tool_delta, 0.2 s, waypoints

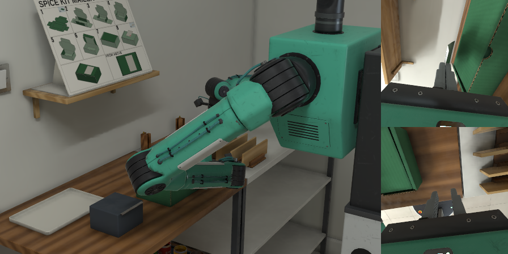R 102 708 1944, 1 100 0, 54 -1 84, 26. L -35 710 1755, -83 10 54, 9 100 -4, 0. Base. Camera 1652, 0 31 95, 100 -1 0

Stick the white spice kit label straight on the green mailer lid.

R500501500500500500500 L568501501500500500501 B500500500
